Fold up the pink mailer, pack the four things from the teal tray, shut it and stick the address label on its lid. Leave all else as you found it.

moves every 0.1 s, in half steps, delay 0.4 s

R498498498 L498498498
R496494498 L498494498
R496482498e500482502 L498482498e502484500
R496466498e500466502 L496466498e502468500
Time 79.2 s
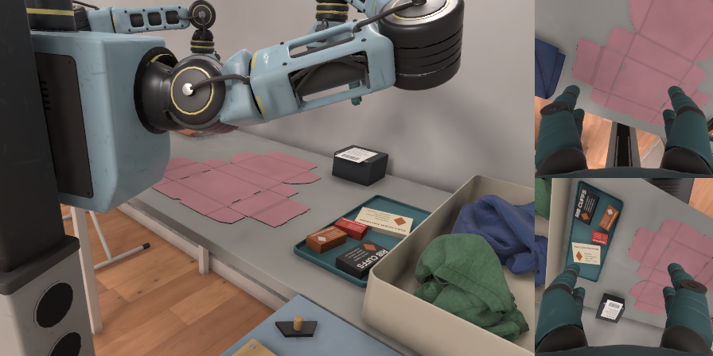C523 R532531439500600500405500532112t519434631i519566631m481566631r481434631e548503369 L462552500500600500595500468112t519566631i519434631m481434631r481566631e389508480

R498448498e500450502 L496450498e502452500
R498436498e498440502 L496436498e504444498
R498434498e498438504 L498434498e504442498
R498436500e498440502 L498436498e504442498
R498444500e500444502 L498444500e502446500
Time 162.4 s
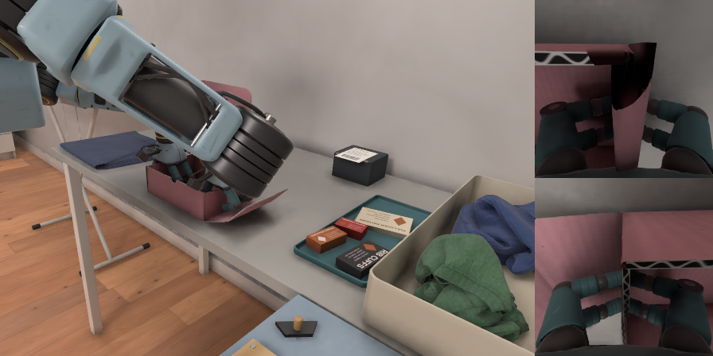C523 R486600445516597519425500566000t519495609i519509609m481507607r481493607e498539362 L445604478503600503424500565005t519512606i519491605m481491604r481512605e368539481

L498530498502500500500t500499500
L498518498500500502500i500500501m500501500
L498508498498500504500r500498500
L498496498496500506500
L498492498t500495497i500506497m500505497r500493496
L498492498t500491493i500512491m500511491r500487490
Li500512490
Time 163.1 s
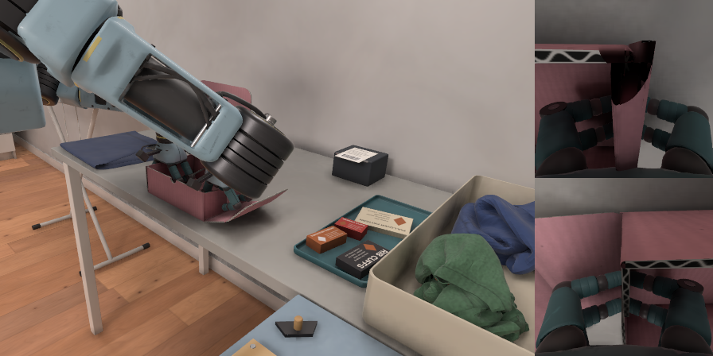C523 R486600445516597519425500566000t519495609i519509609m481507607r481493607e498539362 L445604478502600502424500565006t519512607i519490605m481490605r481512606e368540481

Lt500495496i500508494m500507495r500491494
Lt500494495i500509492m500509493r500490492
Lt500493494i500511490m500511491r500488490
Lt500492493i500513489m500512490r500486489
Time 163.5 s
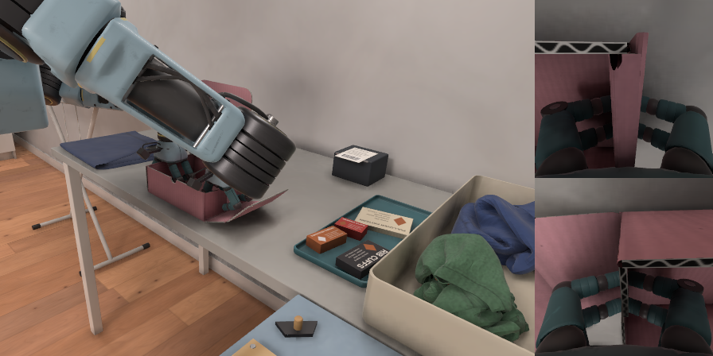C523 R486600445516597519425500566000t519495609i519509609m481507607r481493607e499539362 L444603478500600501424500565003t519511606i519491606m481491605r481511606e368539481

L500498500498500500500
Li500512489
hold
L500500500500500500500t500493494i500511490m500510491r500488490
L504506504508500494500t500495496i500508493m500508494r500491493
L506512508514500488500t500497498i500505496m500505497r500494496
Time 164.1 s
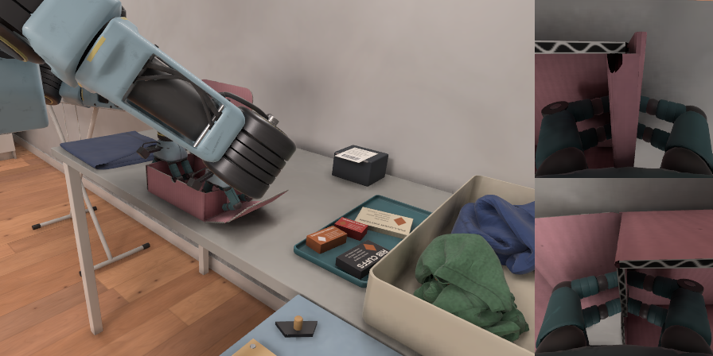C523 R486600445516597519425500566000t519495609i519509609m481507607r481493607e499539362 L444603478500600500424500565003t519511606i519491606m481491605r481510606e368539482

L506516508514500488500t500499500i500501499m500501500r500498499
L504516508510500492500t500499500m500501499
L504522506m500503498
L502528506504500498500m500504497r500496497
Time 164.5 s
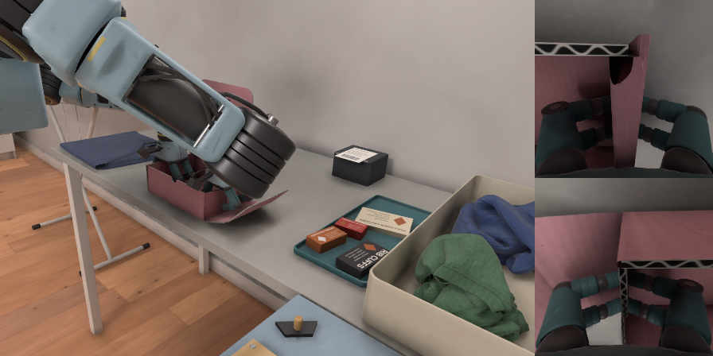C523 R486600445516597519425500566000t519495609i519509609m481507607r481493607e499539362 L445604478503600504424500565004t519511606i519491605m481491606r481511606e368539481

L502532504m500503497
L500536504t500498499m500503498r500497498
L500538504m500502498
Lt500499499
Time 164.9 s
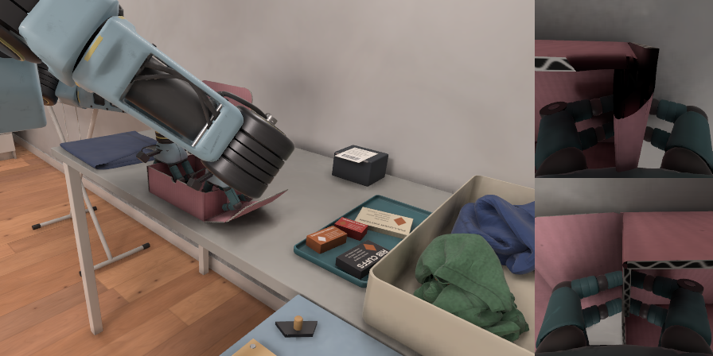C523 R486600445517597519425500566000t519495609i519509609m481507607r481493607e498539362 L446604479506600507424500565005t519512607i519491605m481490606r481511607e367540481

hold
Li500501501m500502499
Lr500498499
hold
L500536506508500498500t500499500i500500501m500501500r500499499
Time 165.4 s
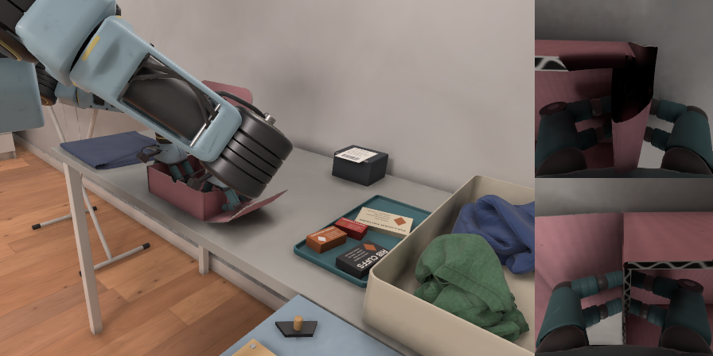C523 R486600445517597519425500566000t519495609i519509609m481507607r481493607e498539362 L446604479506600506424501565005t519512606i519491604m481490606r481511606e367540481

L502534508510500496500t500500501i500499502m500500501r500499500
L502534508512498494500i500498503m500499501r500500501
L502532510512498494500t500501501m500499501r500501501
L502532510514498492500i500497503m500499500
L502532510514500492500m500499500
L502530510514500492500
L502530510514498492500t500499501i500499503m500501500r500499500
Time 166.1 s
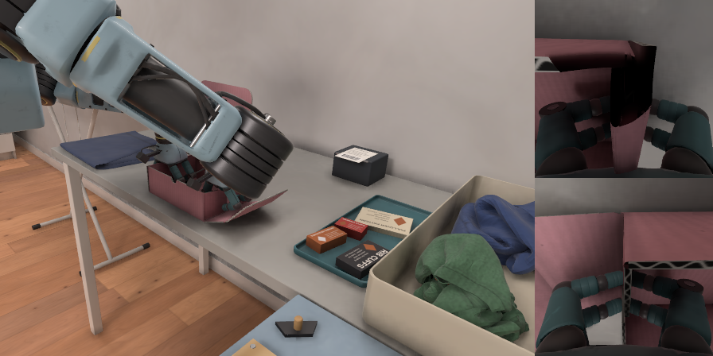C523 R486600445517597519425500566000t519495609i519509609m481507607r481493607e498539362 L446604479508599508424501565006t519512607i519490604m481489607r481512607e366540481

L502530508514498494500m500501500
hold
hold
hold
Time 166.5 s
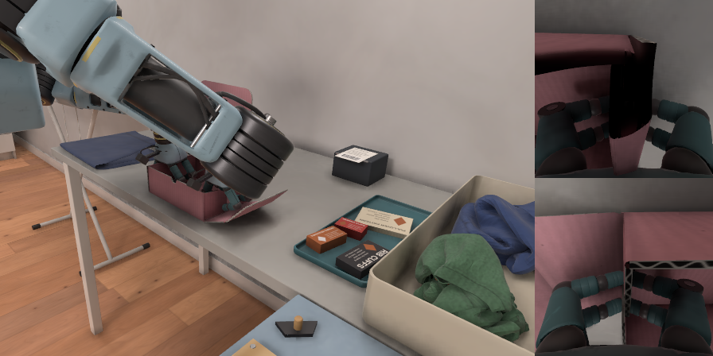C523 R486600445517597519425500566000t519495609i519509609m481507607r481493607e498539362 L447604480512599512424501566007t519513607i519489605m481488607r481513608e365540482

L498534506t500498500i500501502m500502499r500498499
L498536506t500494497i500507498m500508495r500491495
Rt500505497i500493498m500491492 Lt500490493i500513492m500514489r500485488
Lt500489491i500515489m500516486r500484486
hold
L498536506
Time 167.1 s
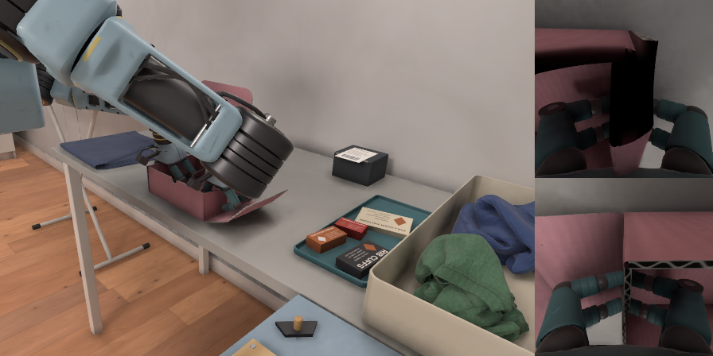C523 R486600445517597519425500566000t519495609i519509609m481507607r481493607e498539362 L447603481513598514424501565005t519511608i519490605m481489607r481511607e365540482

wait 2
L498538506508498496500t500492494i500510493m500511491r500488490
L498538506510498496500t500495497i500507497m500507495r500492494
Lt500497498i500504499m500505497r500495496
L500540508t500498499i500502500m500503498r500497498
L500540508510498496500t500498499i500501500m500502498r500498498
L500538508512498496500t500499500i500500502m500501499r500498499
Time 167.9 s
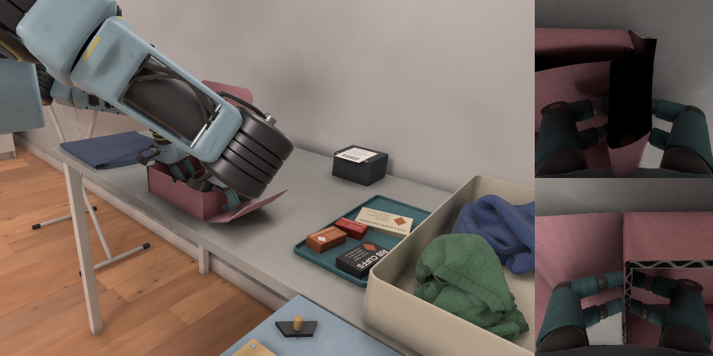C523 R486600445516597519425500566000t519495609i519509610m481507607r481493607e498539362 L447603481514598514424502565003t519510607i519491605m481491607r481510607e365540482

Lm500501499r500499499
Li500500502
Lt500499500i500499502m500501499r500500499
Lt500500501
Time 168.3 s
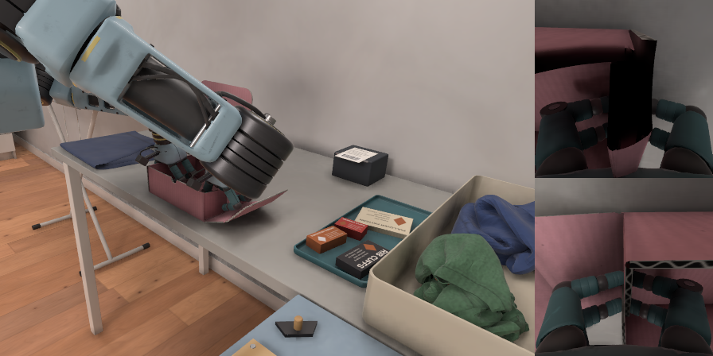C523 R486600445517597519425500566000t519495609i519509610m481507607r481493607e498539362 L447603481515598515424501565005t519511608i519490605m481489607r481511608e365540482

Lm500501500
Lm500501500
Rt500504497i500493496r500508493 L500542506t500499500i500500502
L500548504m500502499
L500550504
R502502504500500500500 L502504504500500500500r500498499
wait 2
Lm500501499
hold
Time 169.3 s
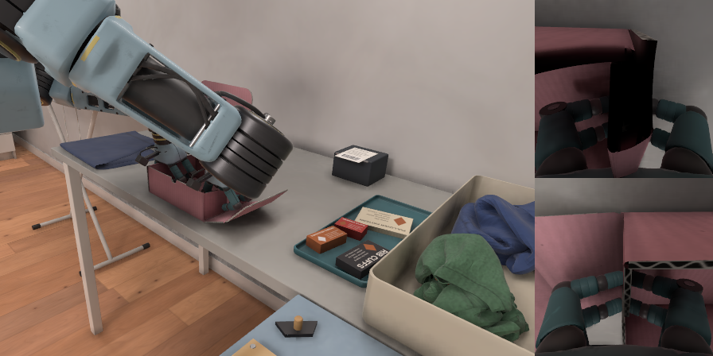C523 R486600445516597519425500566000t519495609i519509609m481507607r481493607e498539362 L447603481514598514425501566006t519512608i519490605m481489608r481512607e365540482

hold
R498502498494500504500 Lt500498498i500502499m500503498
R498502498490500508500 Lt500496497i500504498m500505496r500495497
R498502498486500512500
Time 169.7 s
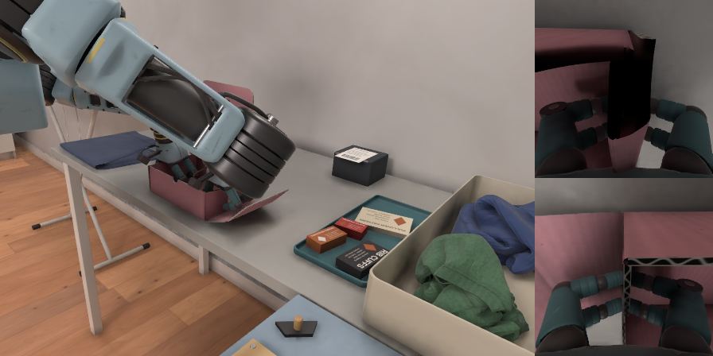C523 R487600446516597519425500566000t519495609i519509609m481506607r481493607e499539362 L448603481514598514425501566006t519512609i519490606m481489608r481512607e365540482

R498500498486500512500 Lt500495497i500506497m500506496r500494496
R498500498490500508500m500492494r500508494 Lr500495497
hold
L498508500
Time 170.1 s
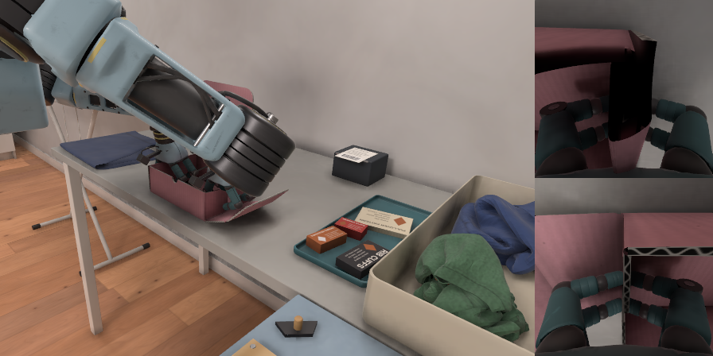C523 R486600445512598514425500566000t519495609i519509610m481506607r481493606e498538364 L448603481514598514424501565005t519511608i519490606m481489607r481511607e364540482

R500502500 L498512500
L498516500
L498520500
L498522500
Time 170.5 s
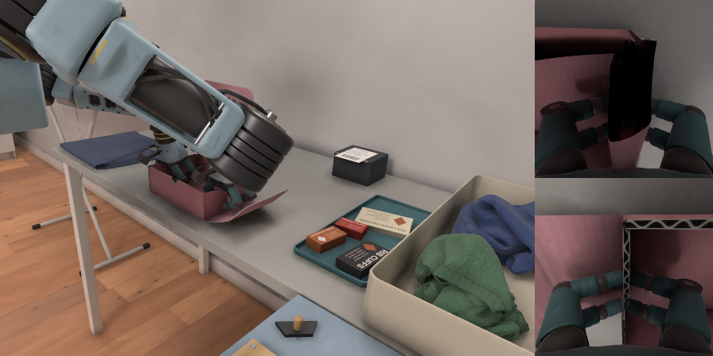C523 R486600445509599510425500566000t519495610i519509610m481506606r481493606e498538365 L448603481514598514424501565004t519511608i519490606m481490607r481511607e364540482

L498526500
Ri500493495m500493495r500507495
Li500504499r500495497
hold
hold
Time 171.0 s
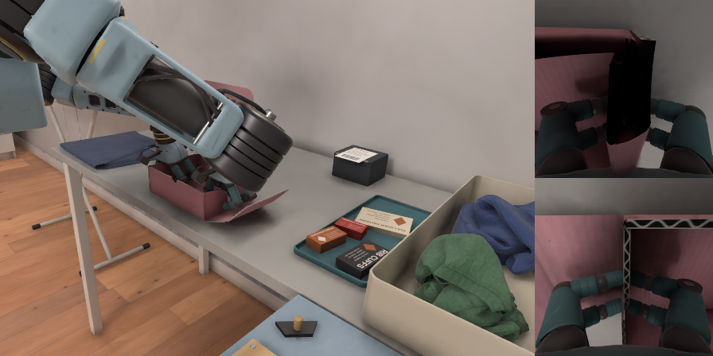C523 R486600445509599510425500566000t519495610i519509610m481506607r481493606e498538366 L448603481514598514424502565004t519511608i519491605m481490607r481511607e365540482

L498528500
L498532502t500497499i500503500m500504498r500496498
L498534502r500497498
L498536502i500502501m500503498r500497499
Lt500498499
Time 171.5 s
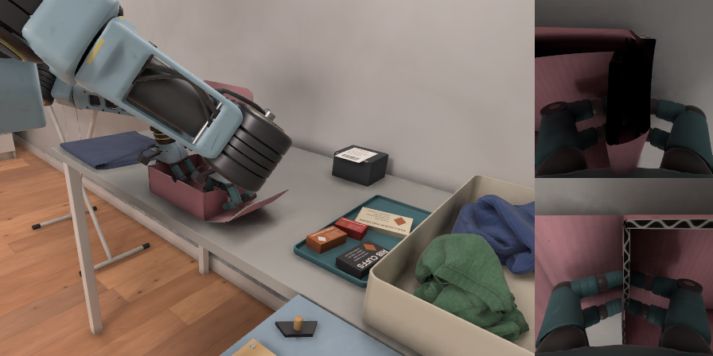C523 R486600445509599510425500566000t519495610i519509610m481506607r481493606e498538366 L448603481514598514424502565004t519511608i519491605m481490607r481510607e365540482

Lr500497499
Lm500503499
hold
Li500501502r500498500
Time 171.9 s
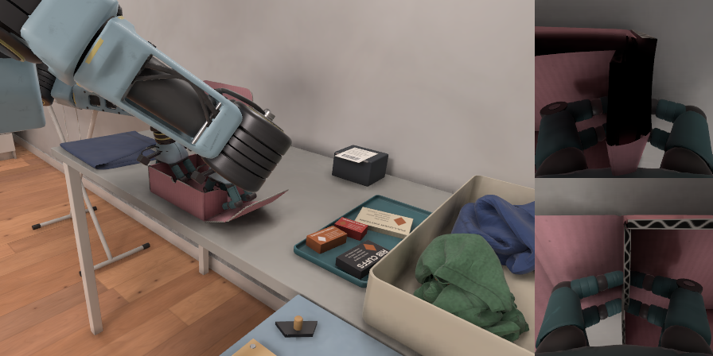C523 R486600445509599510425500566000t519495610i519509610m481506607r481493606e498538366 L448603481514598514424502566004t519511607i519491605m481490607r481511607e365540481

Lt500498500
Rt500505496i500492494m500493496r500507496
hold
L498534502504500498500
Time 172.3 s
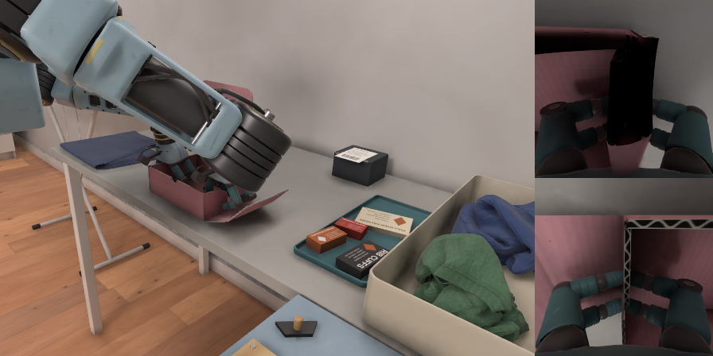C523 R486600445509599510425500566000t519495610i519509610m481506607r481493606e498538366 L448604481514598514424502565004t519511607i519491605m481490607r481511607e365540481

L500534504508500496500
L500532506510500494500
L502532506512500492500
L504530508514498490500
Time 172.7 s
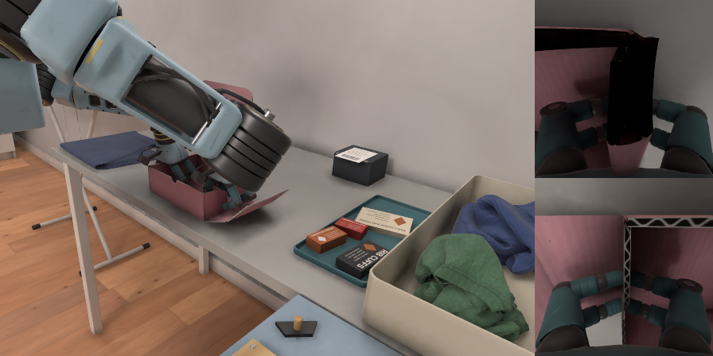C523 R486600445509599510425500566000t519495609i519508609m481506607r481493607e498538366 L448604481514598514425502566004t519511607i519491605m481490607r481511607e365540481

L504530510516498488500
L504528510516498488500
L504528510518500488500
L504528510516500488500
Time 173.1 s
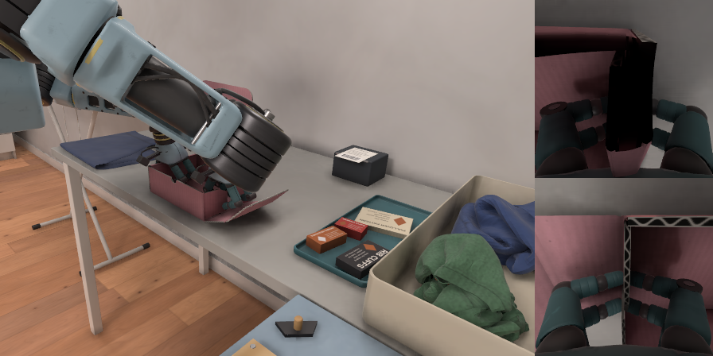C523 R486600445509599510425500566000t519495609i519508609m481506607r481493607e498538366 L448603481517597517425502566005t519511607i519491605m481490608r481511608e364540481

hold
L502530508512498492500
hold
hold
